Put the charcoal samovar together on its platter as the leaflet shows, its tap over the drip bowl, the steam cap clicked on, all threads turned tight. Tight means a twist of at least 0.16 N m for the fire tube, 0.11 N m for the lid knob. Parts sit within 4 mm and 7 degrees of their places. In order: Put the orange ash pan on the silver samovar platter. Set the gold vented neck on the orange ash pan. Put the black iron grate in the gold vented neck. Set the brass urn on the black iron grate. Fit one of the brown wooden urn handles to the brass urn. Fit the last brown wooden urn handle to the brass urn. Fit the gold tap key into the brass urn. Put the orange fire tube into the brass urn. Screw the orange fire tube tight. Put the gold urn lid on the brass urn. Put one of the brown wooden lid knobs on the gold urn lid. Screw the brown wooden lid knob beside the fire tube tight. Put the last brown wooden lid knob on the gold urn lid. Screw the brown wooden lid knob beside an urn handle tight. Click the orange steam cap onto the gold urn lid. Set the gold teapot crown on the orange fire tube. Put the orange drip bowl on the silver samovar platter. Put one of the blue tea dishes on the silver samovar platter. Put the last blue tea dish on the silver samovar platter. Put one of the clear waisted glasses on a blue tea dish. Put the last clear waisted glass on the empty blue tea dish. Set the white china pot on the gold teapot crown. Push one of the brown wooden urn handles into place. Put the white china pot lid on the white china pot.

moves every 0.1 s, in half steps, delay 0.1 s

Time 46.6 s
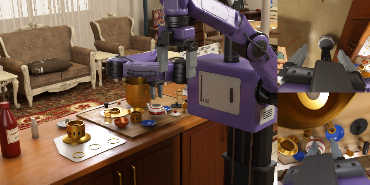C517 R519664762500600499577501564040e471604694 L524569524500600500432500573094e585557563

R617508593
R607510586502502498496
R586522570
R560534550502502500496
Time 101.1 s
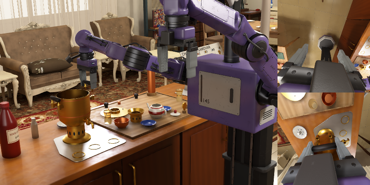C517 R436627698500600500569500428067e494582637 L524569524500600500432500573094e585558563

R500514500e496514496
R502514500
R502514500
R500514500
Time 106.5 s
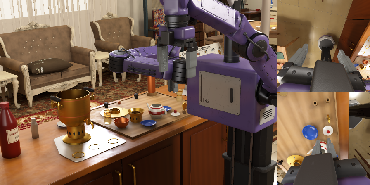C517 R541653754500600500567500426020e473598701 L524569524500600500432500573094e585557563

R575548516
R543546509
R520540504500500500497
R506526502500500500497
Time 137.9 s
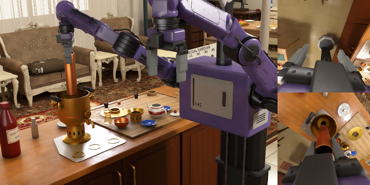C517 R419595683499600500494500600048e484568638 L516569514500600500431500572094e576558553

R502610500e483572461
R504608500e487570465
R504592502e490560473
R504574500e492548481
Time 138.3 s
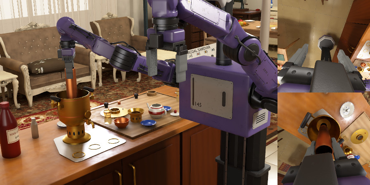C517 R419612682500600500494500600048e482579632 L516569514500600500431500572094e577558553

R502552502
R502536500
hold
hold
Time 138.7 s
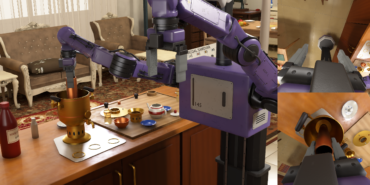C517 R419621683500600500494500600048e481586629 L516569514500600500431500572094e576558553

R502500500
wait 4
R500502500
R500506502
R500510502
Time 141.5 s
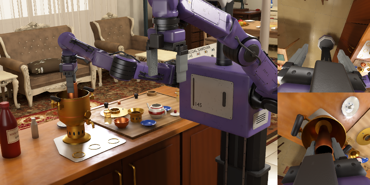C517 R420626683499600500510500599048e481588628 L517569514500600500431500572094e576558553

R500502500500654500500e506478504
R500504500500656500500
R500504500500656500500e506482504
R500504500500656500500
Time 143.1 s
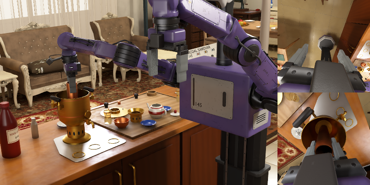C517 R420627683501600500529500404048e485577630 L517569514500600500431500572094e576558553

R498498500500500500500
hold
hold
hold
R500498500
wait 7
R500500500500500500510
hold
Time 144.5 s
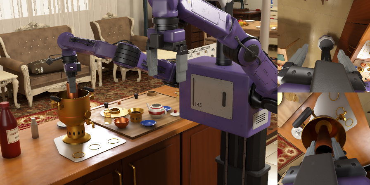C517 R420627683501600500528500404048e485577630 L516569514500600500431500572094e576558553

hold
hold
R500500500500496500500
R500502500500460502500
R498502500500416502500e496508498
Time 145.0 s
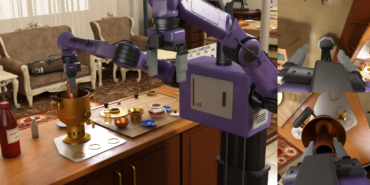C517 R420627683501600500529500404058e485577630 L516569514500600500431500572094e576558553

R498502500500378500500
R500500500500360500500e494516496
R500500500500354500500
R500500502500352500500e492518497
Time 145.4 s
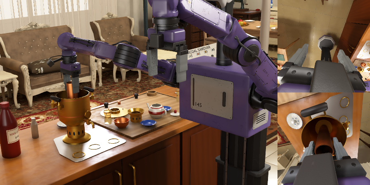C517 R419627683500600500572500430058e484578630 L517569514500600500431500572094e576558553

R500498500500352500500
R500498502500352500500e492518497
R500500500500352500500
R502500500500350498500e492520497
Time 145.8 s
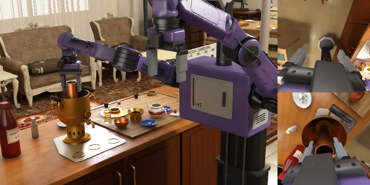C517 R419627683500600500600500502058e484580629 L516569514500600500431500572094e576558553

R500500500500350498500
R500500500500350498500e492522497
R500500500500352500500
R502500500500352500500e492524497
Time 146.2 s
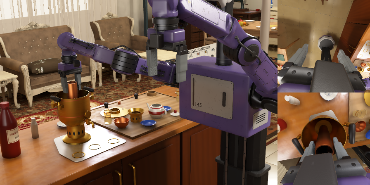C517 R419627683500600500568500573058e483583629 L516569514500600500431500572094e576558553

R502500500500352500500e492524497
R500500500500352500500
R500500500500352500500e490526499
R500500500500352500500
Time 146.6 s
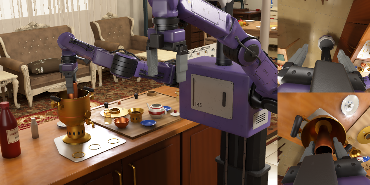C517 R419627683500600500496500600058e481586628 L517569514500600500431500572094e576558553

R500500500500352500500e490530499
R500500500500352500500
R500500500500352500500e488532501
R500500500500352500500
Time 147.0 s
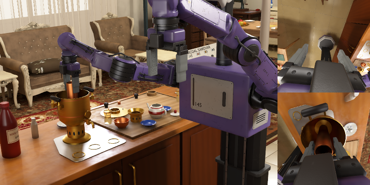C517 R419627683500600500426500567058e480590628 L516569514500600500431500572094e576558553

R500500500500352500500e488534503
R500500500500350500500
R502500500500350500500
R502500500500350500500e496512500
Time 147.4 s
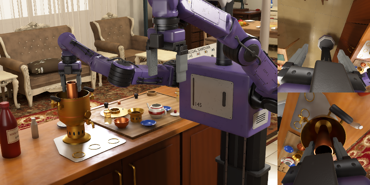C517 R419627683500600500400500495058e479595628 L517569514500600500431500572094e576558553

R502500500500352500500
R500498500500358500500
R500498500500392500500
R500500500500434500500
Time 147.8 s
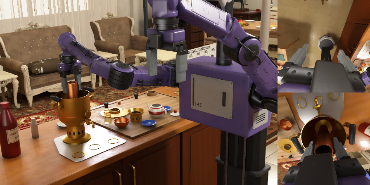C517 R419627683500600500434500425058e478597628 L516569514500600500431500572094e577558553

hold
R500500500500492500460
R500500500500498500460
R500500500500500500490
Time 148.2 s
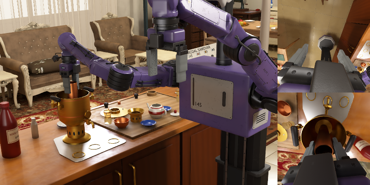C517 R419627683500600500458500409046e478598628 L516569514500600500431500572094e577558553

R500500500500500500490
R500500500500506500490
R500500500500542500500
R500500500500586500500e506480500
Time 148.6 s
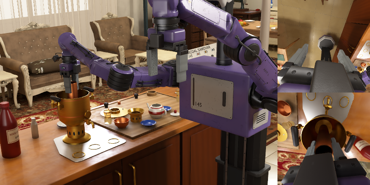C517 R420627683500600500457500410046e478598628 L517569514500600500431500572094e577558553

R500502500500622500500
R500502500500640500500e506474500
R500502500500646500500
R500504500500650500500e508472499
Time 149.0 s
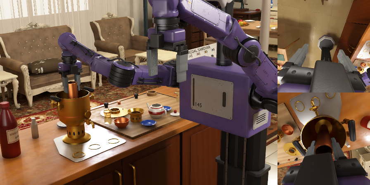C517 R420627683500600501413500450046e479595628 L517569514500600500431500572094e576559553

R498504500498650500500
R498504500498650500500e508472501
R498504500498650500500
R498504500498650500500e508476501
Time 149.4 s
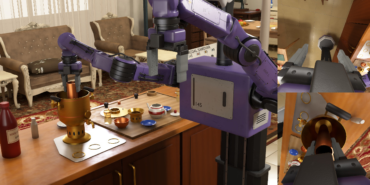C517 R420627683500600501404500528046e480590628 L517569514500600500431500572094e576558553

R498504500498650502500
R498504500500650502500e508480501
R498504500500650502500e508480501
R498504500500650502500e506484502
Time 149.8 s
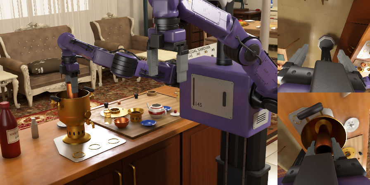C517 R420627683501600500453500588046e482586628 L517569514500600500431500572094e577558553

R498504500500650502500
R498504500500650502500e506484502
R498504502500650502500
R498504502502650502500e504490502
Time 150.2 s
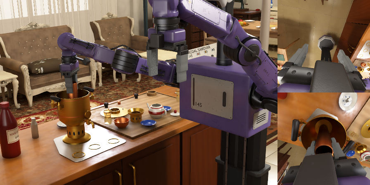C517 R420627683501600500531500595046e483582629 L517569514500600500431500572094e576558553

R498504502502650502500
R498504502502650500500e506492500
R498504502502652500500
R498504502502652500500e504494500
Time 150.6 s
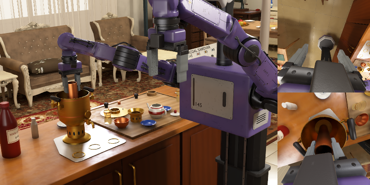C517 R420627683500600499590500544046e484579630 L517569514500600500431500572094e576559553

R498504502502652500500
R498504502502650500500e502496500
R498504502502650500500
R498504502502650500500e502496500
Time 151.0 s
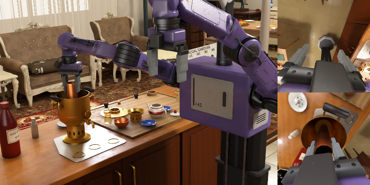C517 R420627683500600499594500466046e484577630 L517569514500600500431500572094e576558553

R498504502502650500500
R500504502502646498500e502496502
R500504502502610498500
R500504502500566498500
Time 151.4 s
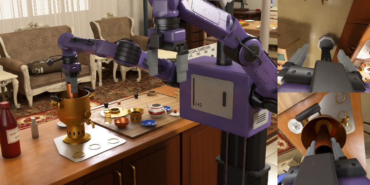C517 R420627683499600500541500409046e485576630 L517569514500600500431500572094e576558553

hold
hold
hold
hold
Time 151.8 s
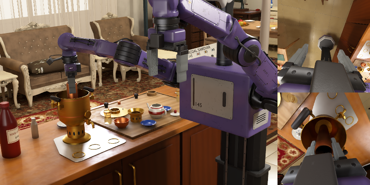C517 R420627683499600500523500403046e485575631 L517569514500600500431500572094e576559553

R500504502500500498512
hold
hold
R500500500
R500498500500480500500
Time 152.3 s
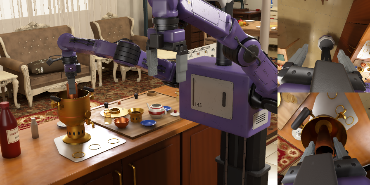C517 R419628683500600500523500403058e485576631 L516569514500600500431500572094e576559553

R502496500500438500500e498506496
R500496500500396500500
R500496500500366500500e496512494
R500498500500354500500
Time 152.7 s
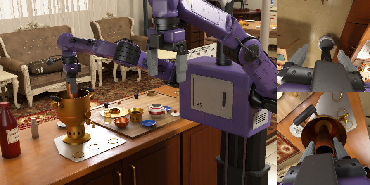C517 R420627683500600500545500411058e485576631 L517569514500600500431500572094e577558553

R500498500500352500500e498514494
R502500500500350500500
R500500500500350500500e496516496
R500500500500350500500
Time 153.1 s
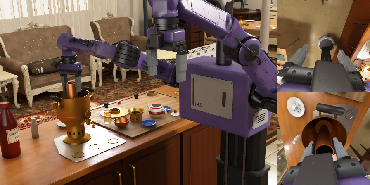C517 R419627683500600500595500468058e484577630 L516569514500600500431500572094e576558553

R500500500500352500500e494516496
R500500500500352500500e494516496
R500500500500350500500
R500500500500350500500e492518497
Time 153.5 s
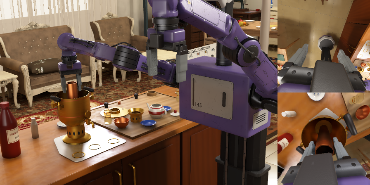C517 R419627683500600500589500545058e484580629 L516569514500600500431500572094e576559553

R502498500500350500500
R502500500500350498500e492520497
R500500500500350500500
R500500500500350498500e492524497
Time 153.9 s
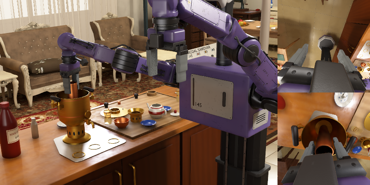C517 R419627683500600500529500596058e483582629 L516569514500600500431500572094e576558553

R500500500500350500500
R500500500500352500500e492528495
R500500500500352500500
R500500500500352500500e490528497
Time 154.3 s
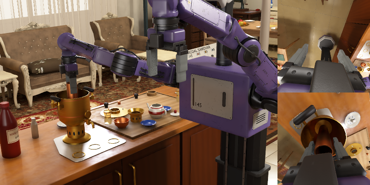C517 R419627683500600500452500588058e482585628 L516569514500600500431500572094e576559553

R500500500500350500500
R500500500500350500500e490528499
R500500500500350500500
R502500500500350500500e492530499
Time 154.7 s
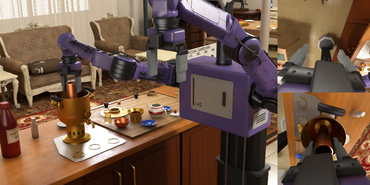C517 R419627683500600500404500527058e481589628 L516569514500600500431500572094e577558553

R500500500500350500500
R502500502500350500500e490534501
R500500502500350500500
R500500502500372500500e490532503
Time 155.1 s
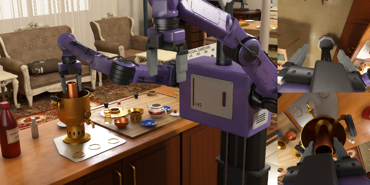C517 R419627683500600500414500449058e479593628 L516569514500600500431500572094e576558553

R500500500500414500500
R500500500500456500500
hold
R502498500500496500460
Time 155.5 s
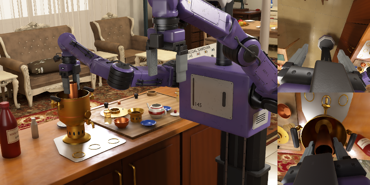C517 R419627683500600500454500411058e478597628 L516569514500600500431500572094e576559553

R502500500500498500460
R500500500500500500460
R500500500500500500490
R502500500500520500490
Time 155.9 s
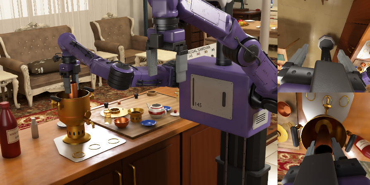C517 R419627683500600500456500410047e478597628 L516569514500600500431500572094e576559553

R502500500500562500490e504488498
R500502500500606500500
R500502500500634500500e510472497
R500504500500646500500e510472497
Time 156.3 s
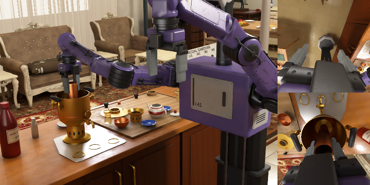C517 R419627683500600500429500429048e478596628 L516569514500600500431500572094e576558553

R500504500500648500500
R500504498500650500500e510474499
R500504498500650500500
R498504498498650500500e508476501
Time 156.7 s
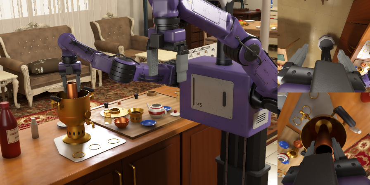C517 R420627683500600501400500501048e480591628 L517569514500600500431500572094e577558553

R498504498500650502500
R498504498500650502500e508478501
R498504498500650502500e508478501
R496504498500650502500
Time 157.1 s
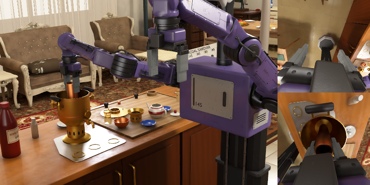C517 R420627683501600500431500572048e481587628 L517569514500600500431500572094e576558553

R496504500500650502500e506482502
R496504500500650502500
R496504500500650502500e504488502
R496504500502650502500
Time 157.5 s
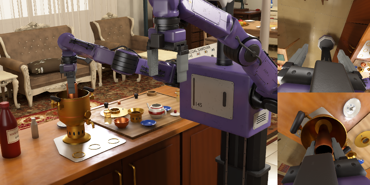C517 R420627683501600500504500600048e482583629 L517569514500600500431500572094e576558553

R496504502502650502500e506490500
R496504502502650502500
R496504502502650500500e504490502
R496504502502650500500
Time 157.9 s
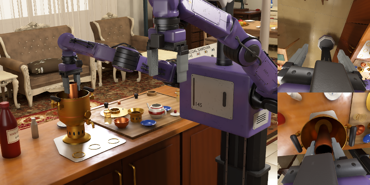C517 R420627682500600499574500567048e483580629 L517569514500600500431500572094e576558553

R496504502502650500500e502494502
R496504504502650500500
R498504504502650500500e502494502
R498504504502652500500e502494502
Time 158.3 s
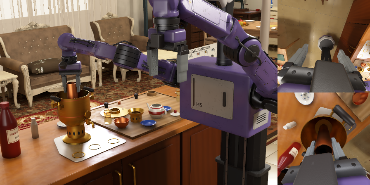C517 R420627682500600499600500493047e484578630 L517569514500600500431500572094e576558553

R498504504502652500500
R500504504502650498500e502494502
R500504504500650498500e502494502
R500504504500630498500
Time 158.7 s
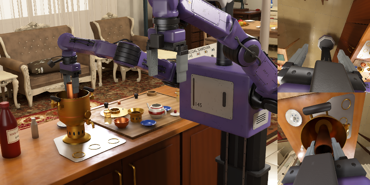C517 R419627682500600500564500423048e485576630 L517569514500600500431500572094e576559553

R500504502500588498500
R502504502500546498500
hold
hold
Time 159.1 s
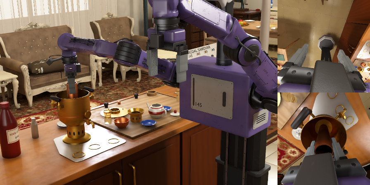C517 R419627683499600500522500402048e485575631 L517569514500600500431500572094e576558553

hold
R500500500500500500500
hold
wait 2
R500500500500500500510
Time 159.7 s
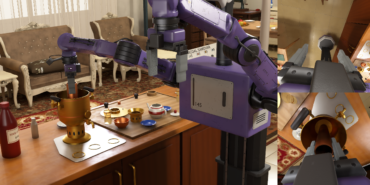C517 R419627683500600500520500402048e485575631 L516569514500600500431500572094e576558553

hold
R500500500500498500500
R500500502500468498500
R502500502500424498500e498504500
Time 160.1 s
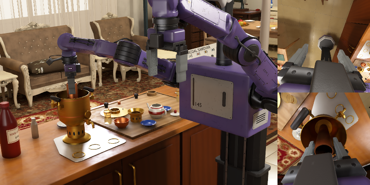C517 R419627683500600500521500402058e485575631 L516569514500600500431500572094e576558553

R502500502500384498500
R502500500500360500500e498508496
R500498500500352500500e498510494
R500498500500350500500
